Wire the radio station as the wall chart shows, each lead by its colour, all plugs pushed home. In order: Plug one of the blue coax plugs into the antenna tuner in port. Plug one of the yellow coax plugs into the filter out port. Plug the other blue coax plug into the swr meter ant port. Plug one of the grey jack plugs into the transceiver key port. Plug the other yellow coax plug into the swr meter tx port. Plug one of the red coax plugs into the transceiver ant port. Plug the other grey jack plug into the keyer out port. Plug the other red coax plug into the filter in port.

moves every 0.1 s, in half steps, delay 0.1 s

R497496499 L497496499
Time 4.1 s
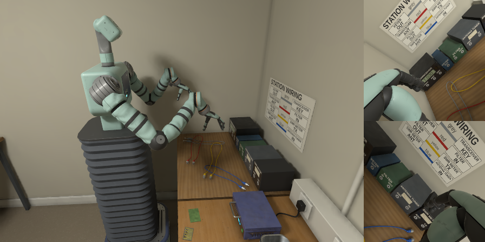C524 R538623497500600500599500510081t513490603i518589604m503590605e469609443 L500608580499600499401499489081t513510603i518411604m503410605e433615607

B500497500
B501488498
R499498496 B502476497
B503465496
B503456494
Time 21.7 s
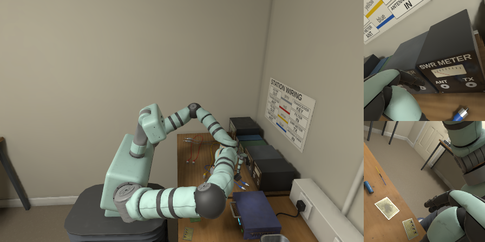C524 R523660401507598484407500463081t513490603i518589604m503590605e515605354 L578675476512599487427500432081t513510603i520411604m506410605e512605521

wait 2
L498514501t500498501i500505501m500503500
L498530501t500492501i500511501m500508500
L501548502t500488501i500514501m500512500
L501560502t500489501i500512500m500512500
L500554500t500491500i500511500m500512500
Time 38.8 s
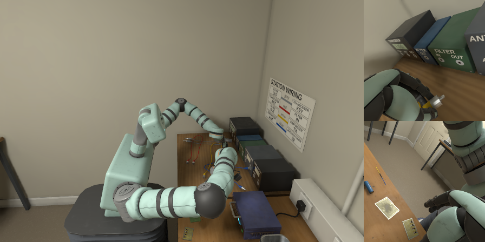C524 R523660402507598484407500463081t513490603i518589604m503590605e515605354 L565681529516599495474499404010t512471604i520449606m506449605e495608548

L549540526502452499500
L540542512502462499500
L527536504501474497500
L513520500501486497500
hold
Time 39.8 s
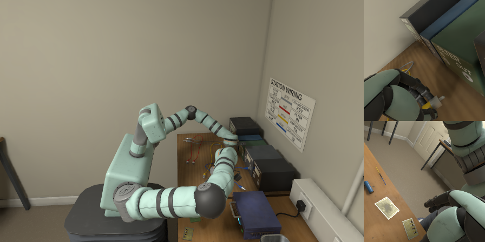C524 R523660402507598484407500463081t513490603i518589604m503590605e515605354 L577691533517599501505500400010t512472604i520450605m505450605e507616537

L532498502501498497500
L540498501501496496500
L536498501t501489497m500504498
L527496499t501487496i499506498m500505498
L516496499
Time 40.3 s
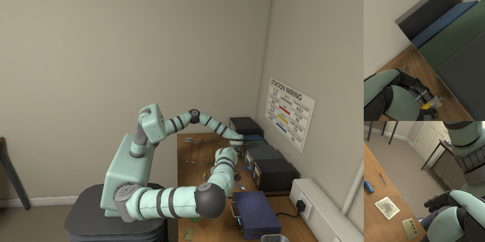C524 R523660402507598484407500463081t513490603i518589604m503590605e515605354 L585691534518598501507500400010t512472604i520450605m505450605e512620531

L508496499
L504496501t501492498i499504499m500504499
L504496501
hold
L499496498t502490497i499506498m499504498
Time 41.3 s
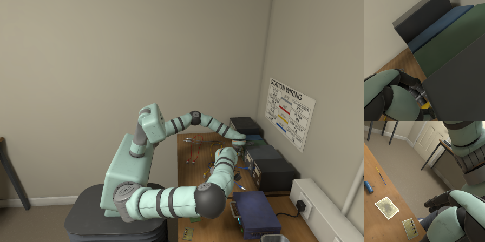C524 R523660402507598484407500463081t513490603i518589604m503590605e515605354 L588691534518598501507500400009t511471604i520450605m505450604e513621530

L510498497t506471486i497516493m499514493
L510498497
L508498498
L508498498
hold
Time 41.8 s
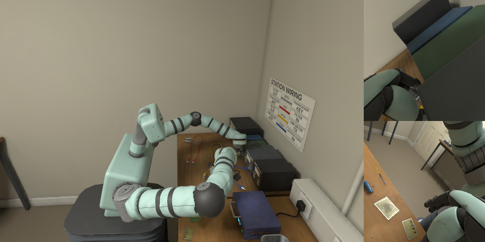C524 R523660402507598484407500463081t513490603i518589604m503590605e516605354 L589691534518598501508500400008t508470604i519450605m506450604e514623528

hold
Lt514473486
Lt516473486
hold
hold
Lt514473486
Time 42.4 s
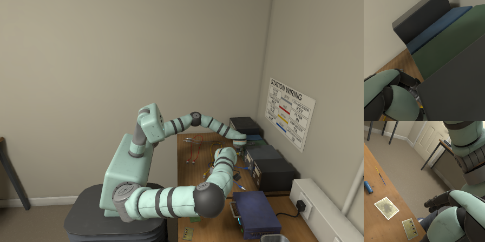C524 R523660402507598484407500463081t513490603i518589604m503590605e516605354 L588691534518598501507500400008t511470604i519450605m506450604e514623528

hold
hold
hold
hold
L512498498
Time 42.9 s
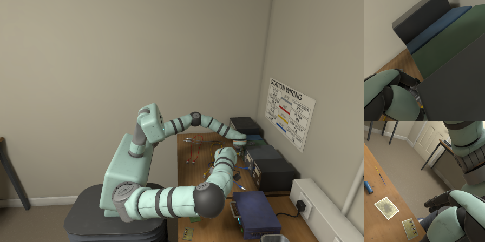C524 R523660402507598484407500463081t513490603i518589604m503590605e516605354 L588691534518598501507500400008t511471604i519450605m506451604e514623528

L518498498
hold
hold
hold
L515500499
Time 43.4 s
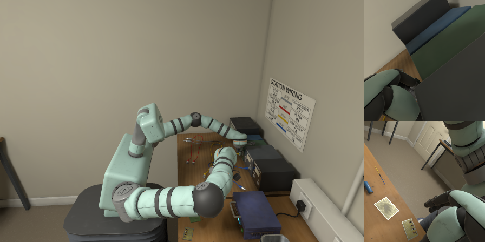C524 R523660402507598484407500463081t513490603i518589604m503590605e516605354 L589691534518598501507500400008t510471604i519450605m506451604e515623527

hold
hold
hold
hold
hold
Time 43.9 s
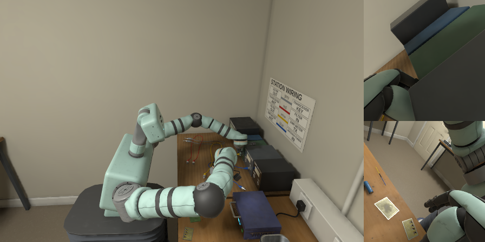C524 R523660402507598484407500463081t513490603i518589604m503590605e516605354 L590692534518598501507500400008t511471604i519450605m506451604e515624527

hold
L498494501
L489492499
L489492499
hold
hold
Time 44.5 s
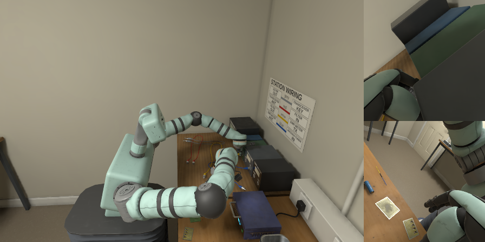C524 R523660401506598484407500463081t513490603i518589604m503590605e515605354 L589692534518598501506500400008t515471604i520450605m506451604e514622529

hold
Lt507482493i498510496m499509495
Lt503492498i499504499m500503499
Lt500501500i500499500m500499500
Lm500498500
Lt500501500i500498500m500498500
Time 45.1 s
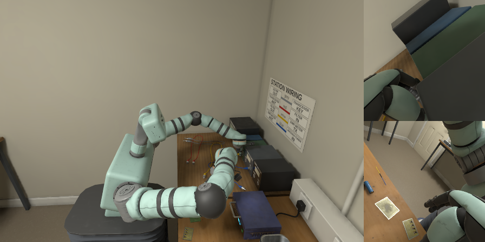C524 R523660402507598484407500463081t513490603i518589604m503590605e515605354 L588691534518598501507500400012t515474605i520449605m507450605e514622530

Lt500501499i500497500m500498500
Lt500505499i500494500m500495500
Lt499511499i500490500m499489500
Lt499515500i500488500m499484500
Lt499517501i500485501m499482501
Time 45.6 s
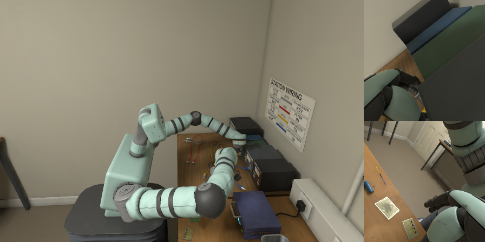C524 R523660402507598484407500463081t513490603i518589604m503590605e515605354 L588691534518598501507500400033t514484604i520439605m506439605e514622529

Lt499516500i500483500m499485501
Lt500516500i500479499m500483500
Lt500505501i500494501m500501500
Lt500488500i500511500m500512500
L500496500t500490500i500511500m500511500
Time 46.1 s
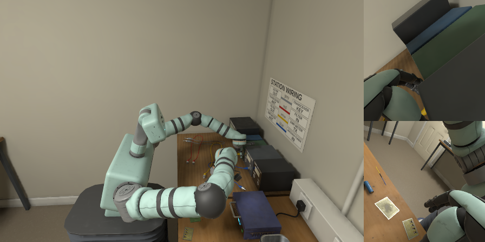C524 R523660402507598484407500463081t513490603i518589604m503590605e515605354 L588691534518598501507500400061t513498605i520423606m505427606e514622529

L500492500t500493499i500507499m500511499
L496488499t500494499i500507499
L493474498t500490500i500511500m500506500
L489458497t500499500i500501500m500501500
L475444495500504500500t500489498i500504499m500507498
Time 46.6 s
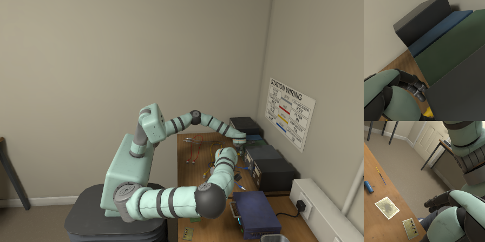C524 R523660402507598484407500463081t513490603i518589604m503590605e515605354 L588686534518598501507500400035t513485605i520437606m505438605e513618530

L463438489500510500500t500498500i500504500m500502500
L458452455500522500500t500496500
L461474414501534502500t500491498i500505499m500504499
L470488390501542502500t500499500i500501500m500499500
L478496381499546503500
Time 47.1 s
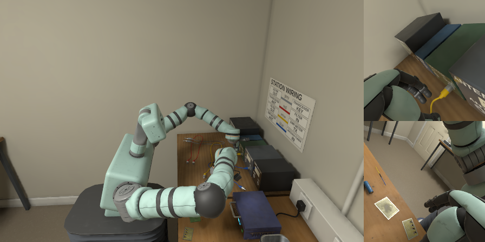C524 R523660402507598484407500463081t513490603i518589604m503590605e515605354 L578677514518598497478501403023t513478604i520441605m505442604e507608533

L480498380499550503500
L480498380501552502500
L480500380500552500500
L480504382498550501500
L483524392499546503500
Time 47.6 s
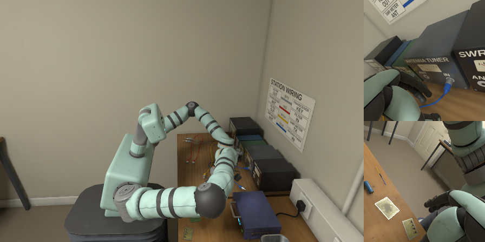C524 R523660401507598484407500463081t513490603i518589604m503590605e515605354 L574678485514598490439501421027t513480604i520441605m506440605e510606525

L486546406498542501500
L489554434498532501500
L493548465498520501500
L495530485
hold
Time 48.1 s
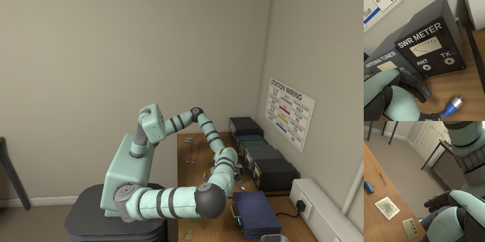C524 R523660401507598484407500463081t513490603i518589604m503590605e515605354 L571690469511599487421500438027t513481604i520441605m506440605e515612519

hold
hold
L504504494500496500500t500498500i500502500m500502500
L513514487500490500500t500497500m500501500
L516526484500484500500t501487497i499507498m500506498
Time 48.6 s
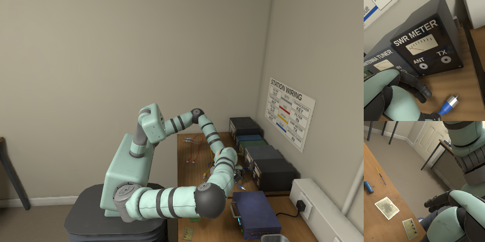C524 R523660401507598484407500463081t513490603i518589604m503590605e515605354 L573692468511599487424500435025t513479604i520442605m505441605e517614517

L514532485499482498500t500499500i500501500m500501500
L507528489t501490497i500506499m500505499
L501522496t499505501i501498501m500499501
L498514501m500499501
L498506501
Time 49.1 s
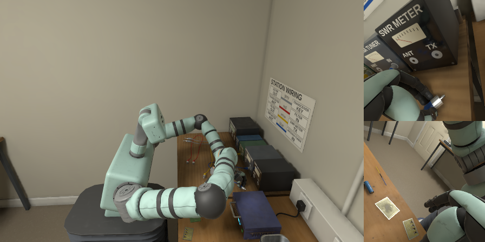C524 R523660401507598484407500463081t513490603i518589604m503590605e515605354 L575699466513598487429500429019t513476604i520444605m505444605e520620511

L498502501
hold
hold
Lt500496500i500505500m500503501
hold
Lt500496500i500506500m500504501
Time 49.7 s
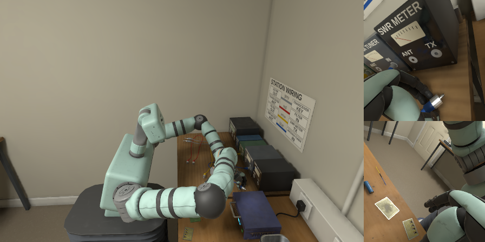C524 R523660401507598484407500463081t513490603i518589604m503590605e515605354 L575699466513598488429500429018t513476604i520446606m506445605e520620511

Lt500497501i500506500m500504501
Lt500497500i500506500m500505500
Lt500501500i499500499m500505500
Li499499499m500505500
Lt501496499i499504499m499500500
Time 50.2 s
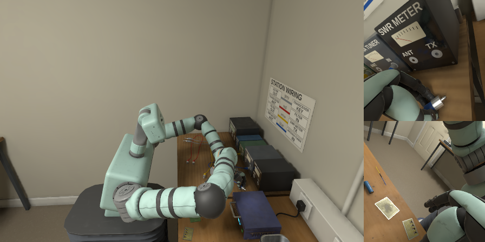C524 R523660401507598484407500463081t513490603i518589604m503590605e515605354 L575699466513598488429501430013t512475605i520450606m506450605e520620511

Lt501489498i499507499m499501500
Lt501485496i499509498m499503498
L496498499t501485495i498509497m500505498
L496492501i498510497
L498480501500498500500
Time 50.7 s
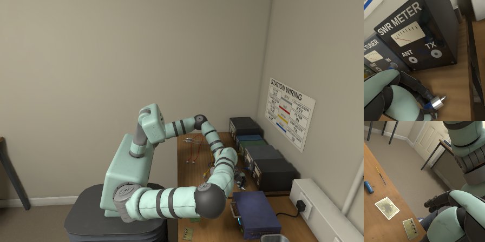C524 R523660401507598484407500463081t513490603i518589604m503590605e515605354 L575699466513598488429500430010t512472604i520451606m506450605e519619511

L499462503t502489497i499509497
L498456507500486500500t502491497i499508497m499504498
L500460513500468500500
L501470516500456500500t503490497
L502482520500450500500t503489497i498506498m500503499
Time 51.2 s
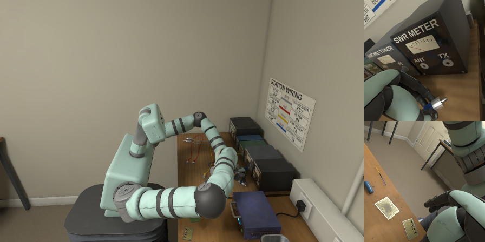C524 R523660401507598484407500463081t513490603i518589604m503590605e515605354 L576690468515598490445500416010t511474604i521452606m505450605e519614509

L503490522500450500500
L502494525500450500500
L502498527502452499500
L502500527501454497500
L504502524499460498500t503488497i498508497m500504499
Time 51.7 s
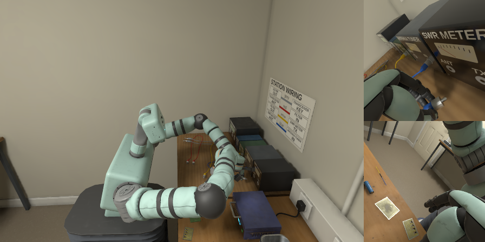C524 R523660401507598484407500463081t513490603i518589604m503590605e515605354 L577689474518598498485500401010t512473604i520452606m505450605e520616503

L502502520500470500500t503490497
L500500513500484500500t503488497
L498498507502494499500t503490497
hold
L498498501500500500500m500503498
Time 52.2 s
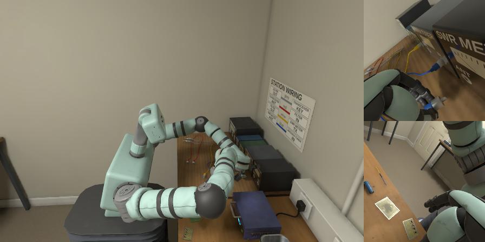C524 R523660401507598484407500463081t513490603i518589604m503590605e515605354 L578690478518598501504501400010t512474605i520452606m506450605e521618501

hold
hold
hold
L507496502499496498500
L518498503499492498500
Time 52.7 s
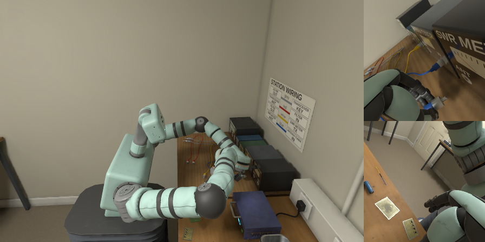C524 R523660401507598484407500463081t513490603i518589604m503590605e515605354 L578690478518598501504500400010t512474604i520452606m506450604e521619500

L528500501499488498500
L537500503501486496500t502488497m499503499
L532498502501490496500t502487496i499509497
L521498501t503485495i498510496m499504498
L513496502i498510496
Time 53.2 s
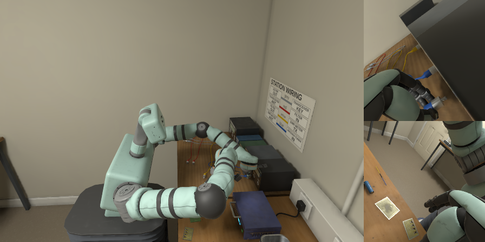C524 R523660401507598484407500463081t513490603i518589604m503590605e515605354 L587691479520598503514500401010t512473604i520452606m505450605e522625493

L507496502t503488497i498509497m500504499
L504496501t503490497i499508497m500502499
L503496501
Lm500503499
Lt503488497i498510496
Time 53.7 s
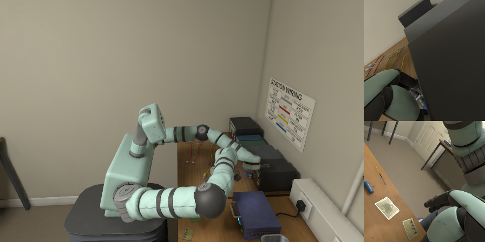C524 R523660401507598484407500463081t513490603i518589604m503590605e515605354 L589691479520598503514500401010t512473604i521451606m505450605e522626491

Lt503487496m500504499
Lt503486496i497511496
L500498500t504483494i497512495m500506497
L502498499t505474488i496517492m499510495
L506498500t506470486i496520491m499512494
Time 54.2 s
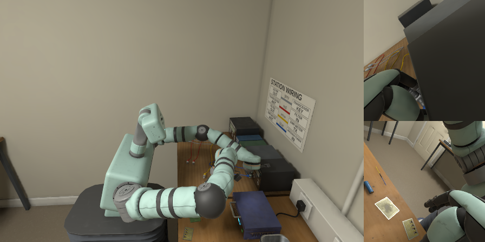C524 R523660401507598484407500463081t513490603i518589604m503590605e515605354 L589691479520598503514500401009t512473604i519451606m506450605e522627491

L509498501
L509498501t507470486
Li496520490m499512494
hold
hold
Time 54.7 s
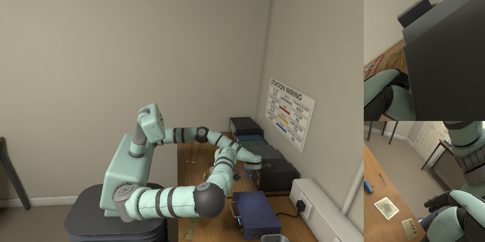C524 R523660402507598484407500463081t513490603i518589604m503590605e516605354 L590691479520598503515500401008t509471604i521452606m505450605e522628489

Lt510471486m499513494
Lt514471486
Lt516471486i496514494
hold
hold
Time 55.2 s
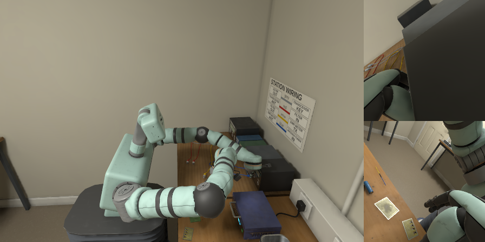C524 R523660401507598484407500463081t513490603i518589604m503590605e515605354 L590691479520598503515500401008t512472604i522452606m505451605e522628489

hold
Lt513471485
Li496513495
hold
hold
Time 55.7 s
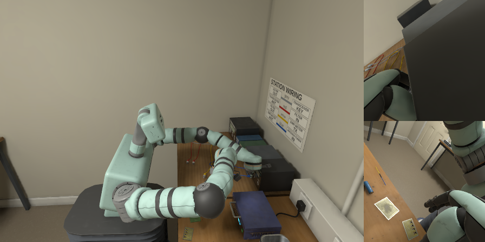C524 R523660401507598484407500463081t513490603i518589604m503590605e516605354 L590691478520598503514500401008t513472604i521451606m505451605e522628489

hold
L508496506
L513496506
L513498508
L515498508
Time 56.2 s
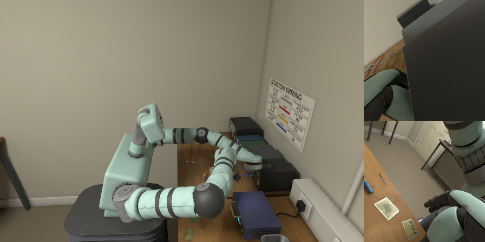C524 R523660401507598484407500463081t513490603i518589604m503590605e516605354 L590691479519598502514500401008t512471604i521451606m505451605e522629488

hold
hold
hold
hold
hold
L497496505
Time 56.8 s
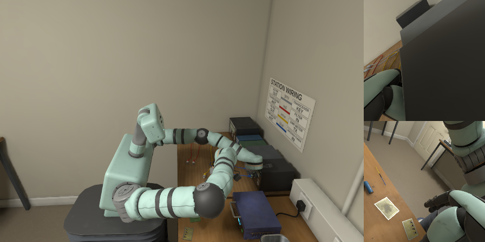C524 R523660401507598484407500463081t513490603i518589604m503590605e516605354 L591691479519598502514500401008t512471604i521451606m505450605e522630487

L487496506
L489496504
hold
L493494504
hold
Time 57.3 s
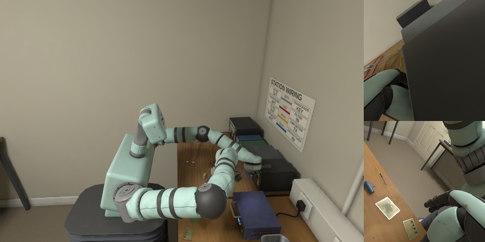C524 R523660401507599484407500463081t513490603i518589604m503590605e515605354 L590691479520598503513500401009t516472604i521451606m505451605e522627490

Lt509478490i497510496m499510495
Lt503492498i499504499m500503499
L497494505t499500500i500499500m500499500
L499492504t499501500i500499500m501498500
L497490503t500501499i500498500m500497500
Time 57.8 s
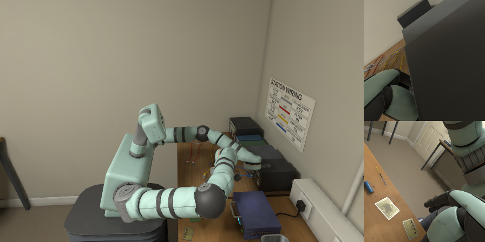C524 R523660401507598484407500463081t513490603i518589604m503590605e515605354 L590691479520598503514500401012t515474605i522449606m505449605e522627490

L495480504t501501499i500497500m500497500
L489468504t500504499i500493499m500495500
L475458508500502500500t498507500i499491499m500492500
L463454514500510500500m500494500
L458462520501528502500i499497500
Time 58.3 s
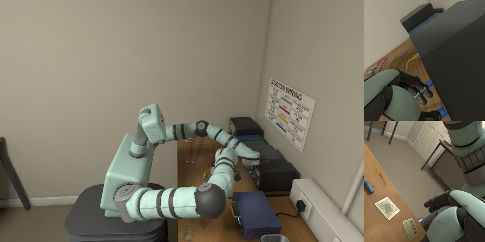C524 R523660401507599484407500463081t513490603i518589604m503590605e515605354 L586683481521598502511500401026t514480604i521441605m505441605e521617497

L459472522499544504500t499501500e482460580
L460480519499552504500t499500500
L460486519501554502500
L460488519501552502500
L461488517499548504500
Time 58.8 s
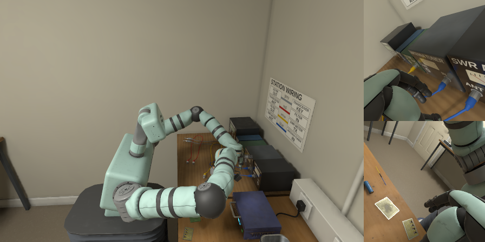C524 R523660401506599484407500463081t513490603i518589604m503590605e515605354 L574678486517598493460501408028t513481604i520440605m505441605e513607519

L467492515499538504500
L475492513501526502500
L485494505500512500500
hold
L498496501
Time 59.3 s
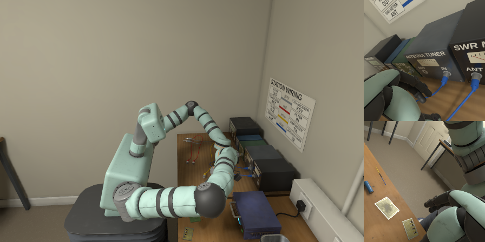C524 R523660402507598484407500463081t513490603i518589604m503590605e515605354 L570677488515598490445500416028t513481604i520440605m505441605e508604528

hold
B500501500
B500510500
B500524501
B500537501
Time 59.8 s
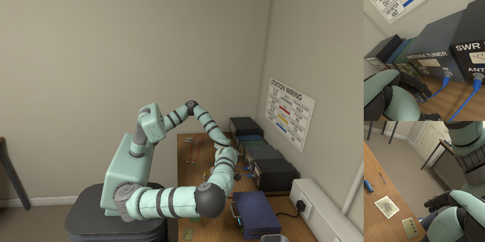C524 R523661404507599485407500463081t513490603i518589604m503590605e515605359 L570676491515598491446501416028t513481604i520440605m505441605e508604533

B501542502
B501537502
B500523501
hold
hold
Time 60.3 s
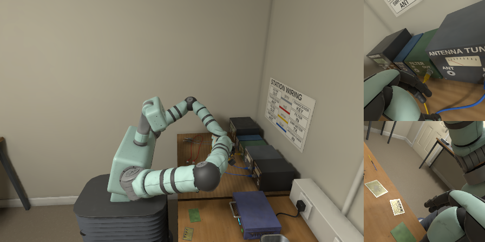C524 R523660424507598483407500462081t513490603i518589604m503590605e515605374 L569677510515598490446499416028t513481604i520440605m505441605e507604548

hold
hold
hold
hold
hold
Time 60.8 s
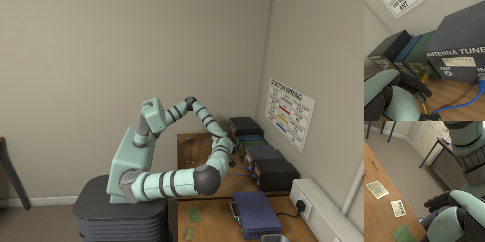C524 R523660422507598484407500462081t513490603i518589604m503590605e515605374 L569677509515598490446500416028t513481604i520440605m505441605e507604548

hold
hold
hold
L491498511500488500500
L482496523500476500500
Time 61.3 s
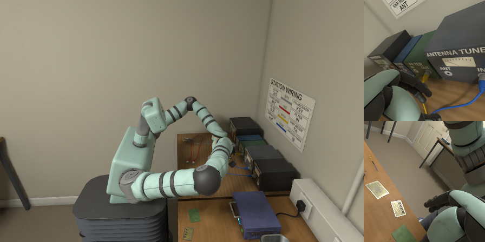C524 R523660422507598484407500462081t513490603i518589604m503590605e515605374 L569677510515598491449500414028t513481604i520440605m505441605e507604548

L473496532500462500500
L465496541500450500500
L461496549500444500500
L462496550500442500500
L461498549500442500500
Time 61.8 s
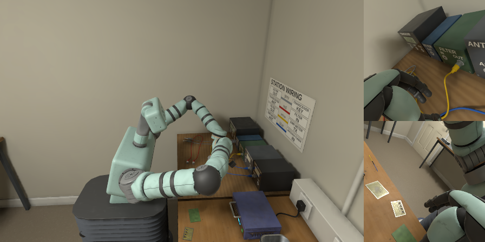C524 R523660422507598484407500462081t513490603i518589604m503590605e515605374 L560677521518598498492499400028t513481604i520440605m505441605e506603550

L460498551503442501500
L460498551503442501500
L461496549500442500500
L462498550500442500500
L462498550501442502500
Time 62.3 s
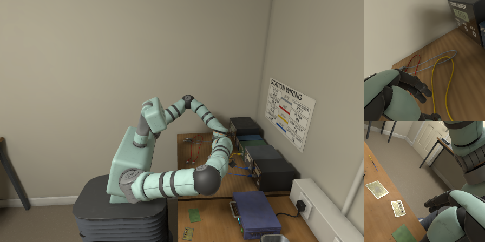C524 R523660422507598484407500462081t513490603i518589604m503590605e515605374 L550677535517598508546499411028t513481604i520440605m505441605e503604555

L462496550501442502500
L461496549500442500500
L461498549500442500500
L462498550501442502500
L464496550501444502500
